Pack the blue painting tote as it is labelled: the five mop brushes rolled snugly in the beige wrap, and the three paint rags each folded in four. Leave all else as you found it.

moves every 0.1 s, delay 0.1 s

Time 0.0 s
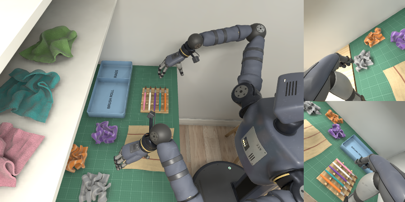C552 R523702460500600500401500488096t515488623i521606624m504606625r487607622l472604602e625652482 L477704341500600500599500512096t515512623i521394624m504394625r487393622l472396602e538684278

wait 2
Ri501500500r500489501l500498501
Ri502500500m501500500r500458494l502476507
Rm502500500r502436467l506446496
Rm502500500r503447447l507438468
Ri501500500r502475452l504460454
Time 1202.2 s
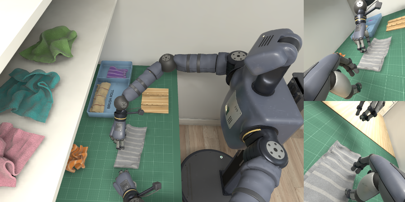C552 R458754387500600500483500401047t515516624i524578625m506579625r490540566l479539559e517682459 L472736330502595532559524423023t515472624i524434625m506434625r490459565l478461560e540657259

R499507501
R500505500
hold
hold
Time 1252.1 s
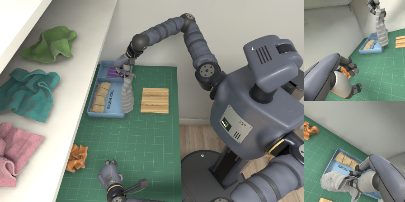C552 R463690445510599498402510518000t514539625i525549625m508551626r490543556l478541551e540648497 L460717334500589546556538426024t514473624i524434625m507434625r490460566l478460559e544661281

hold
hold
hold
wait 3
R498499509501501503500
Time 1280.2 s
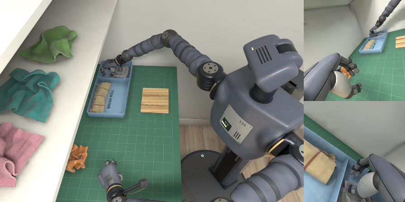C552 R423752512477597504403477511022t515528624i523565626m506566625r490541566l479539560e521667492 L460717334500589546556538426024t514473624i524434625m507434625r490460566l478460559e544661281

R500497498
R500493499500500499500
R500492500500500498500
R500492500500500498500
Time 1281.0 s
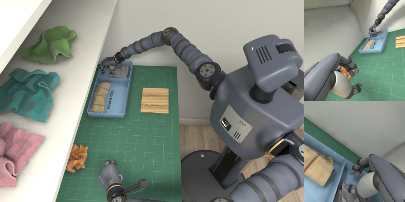C552 R423747512481598505403481511022t515528624i523565626m506566625r490541566l479539560e521664492 L460717334500589546556537426024t514473624i524434625m507434625r490460566l478460559e544661281

R504488511500500494500
R505489512500500494500
R504489512501500493500
R504489511501500493500
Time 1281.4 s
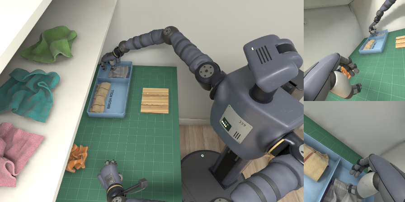C552 R425742517490599505401490511022t515528624i523565626m506566625r490541566l479539560e522662492 L460717334500589546556538426024t514473624i524434625m507434625r490460566l478460559e544661281

R504489510500500493500
R503490510500501494500
R502494506
R501498502500500499500
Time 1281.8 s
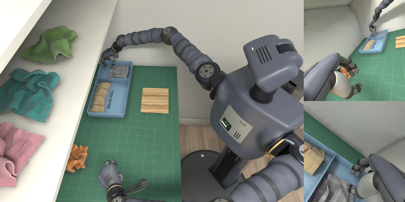C552 R427738522500600505401499512022t515528624i523565626m506566625r490541566l479539560e521663492 L460717334500589546556538426024t514473624i524434625m507434625r490460566l478460559e544661281

hold
hold
R502501499500505501500i500501500
R505502498500510503500t500499500m500501500
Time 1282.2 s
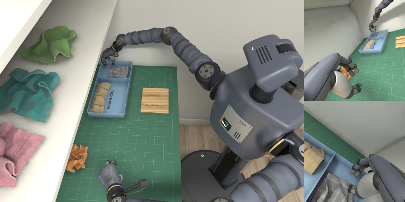C552 R427738522500600505401499513022t515528624i523565626m506566625r490541566l479539560e520663491 L460717334500589546556538426024t514473624i524434625m507434625r490460566l478460559e544661281

R506502498500512504500
R506502498500512504500t500498500i500501500
R506502498500512504500t500499500
R506503498500512504500t500499500i500501500m500501500
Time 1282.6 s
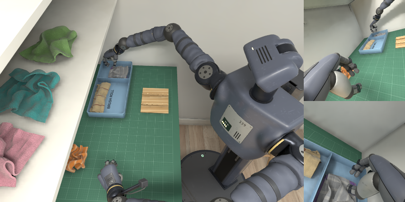C552 R429739521495600506405494530025t515527624i523566626m507567625r490541566l479539560e524659493 L460717334500589546556538426024t514473624i524434625m507434625r490460566l478460559e544661281

R505503498500512504500
R505503498500512504500t500499500i500501500m500501500
R505503498500512504500i500501500m500501500
R505503498500512504500
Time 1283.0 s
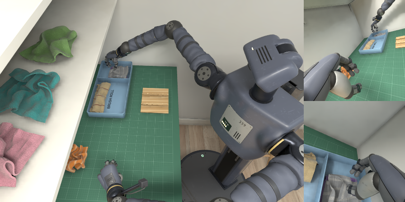C552 R431740520491599507412488546026t515526624i523567626m507568625r490541566l479539560e525655493 L460717334500589546556538426024t514473624i524434625m507434625r490460566l478460559e544661281

R504503499500512503500
R503502499500513502500t500499500i500501500
R502502499501513501500
R502502499502512501500
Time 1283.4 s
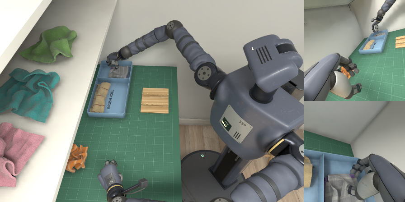C552 R433742520488599509423485561028t515526624i523568626m507568626r490541566l479539560e526655494 L460717334500589546556538426024t514473624i524434625m507434625r490460566l478460559e544661281

R502502499501512502500
R502503499501513501500m500501500
R502503499501513501500
R502503499501512501500
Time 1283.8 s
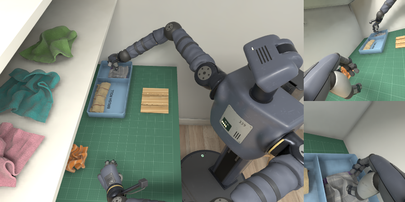C552 R434743520489598514436482575028t515525624i523569626m507569626r490541566l479539560e524657493 L460717334500589546556538426024t514473624i524434625m507434625r490460566l478460559e544661281

R502503499502512501500
R502503499502512501500t500499500
R502503499501512501500
R502503500501512500500
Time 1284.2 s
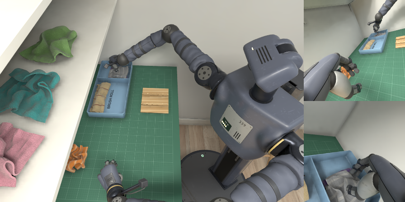C552 R434744520490598518451480585029t515525624i523569626m507569626r490541566l479539560e522660492 L460717334500589546556538426024t514473624i524434625m507434625r490460566l478460559e544661281

hold
R500500500500502500500
hold
hold
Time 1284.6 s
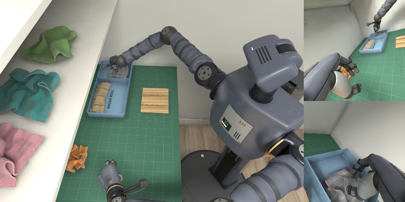C552 R435745520491598519458479588030t515524624i523569626m507569626r490541566l479539560e520662491 L459717334500589546556537426024t514473624i524434625m507434625r490460566l478460559e544661281

R499504501500503500500i500501500m500501500
R497507503499505500500t500499500i500502500
R495509504498505499500
R496508505499506499500t500498500m500501500
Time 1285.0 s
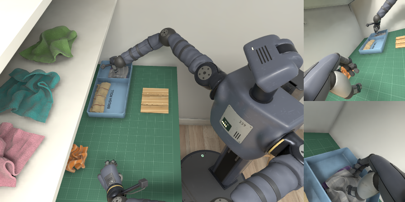C552 R434747521492598518462480591031t514524624i523570626m507570626r490541566l479539560e518663490 L460717334500589546556538426024t514473624i524434625m507434625r490460566l478460559e544661281

R496508504499506500500
R497507504499505500500
R498506503499504500500
R499506502500503500500
